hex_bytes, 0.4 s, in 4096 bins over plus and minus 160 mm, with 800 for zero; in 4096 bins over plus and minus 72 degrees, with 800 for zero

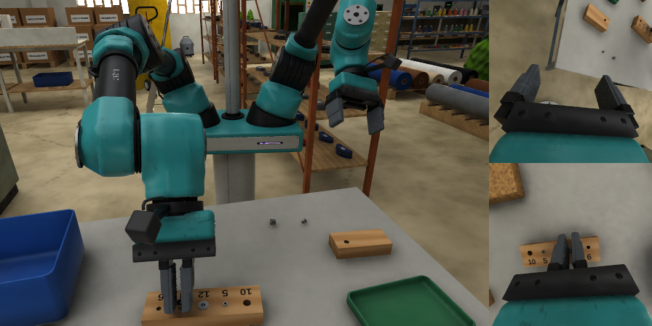R -83 323 296, 6 85 -53, -100 0 -10, 9. L 237 233 682, -2 73 -69, -93 -27 -26, 94. Camera 369, 0 43 90, 100 1 0

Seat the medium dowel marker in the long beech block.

7ED7FF81D800800800FFF800800800800800800000
